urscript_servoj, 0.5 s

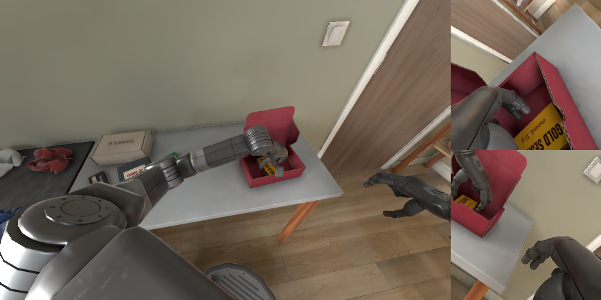R joints 49 63 -53 104 91 -39 -18, 502 -216 918, 16 28 -95, 67 67 31, 70, tips 15 4 124, 24 89 126, 6 89 125, -10 41 67, -21 39 59. L joints 44 28 -48 102 29 -76 12, 526 111 847, 13 18 -97, -82 57 0, 70, tips 15 -4 125, 24 -89 126, 6 -89 126, -10 -40 65, -22 -39 59. Torso joints 289. Base. Head 31 45. Camera 82 41 1379, 57 37 -74, 52 -85 -2
servoj([0.8636, 1.0959, -0.9221, 1.8182, 1.5867, -0.6852, -0.3175]) # right
rq_move(69) # right
set_thumb([0.015, 0.004, 0.124]) # right
set_index([0.024, 0.089, 0.126]) # right
set_middle([0.006, 0.089, 0.125]) # right
set_ring([-0.010, 0.041, 0.067]) # right
set_little([-0.021, 0.039, 0.059]) # right
servoj([0.7675, 0.4892, -0.8329, 1.7859, 0.5120, -1.3219, 0.2024]) # left
rq_move(69) # left
set_thumb([0.015, -0.004, 0.125]) # left
set_index([0.024, -0.089, 0.126]) # left
set_middle([0.006, -0.089, 0.126]) # left
set_ring([-0.010, -0.040, 0.065]) # left
set_little([-0.022, -0.039, 0.059]) # left
set_torso([0.289])
set_base([0.000, 0.000, 0.0000])
set_head([0.5472, 0.7900])

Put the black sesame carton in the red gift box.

servoj([0.8635, 1.0965, -0.9222, 1.8195, 1.5857, -0.6849, -0.3163]) # right
set_middle([0.006, 0.090, 0.125]) # right
set_ring([-0.010, 0.041, 0.066]) # right
servoj([0.9082, 0.5251, -0.7308, 1.9629, 0.6553, -1.5986, 0.2442]) # left
set_index([0.024, -0.090, 0.126]) # left
set_little([-0.021, -0.039, 0.059]) # left
set_base([0.000, 0.000, -0.0001])
set_head([0.5456, 0.7896])
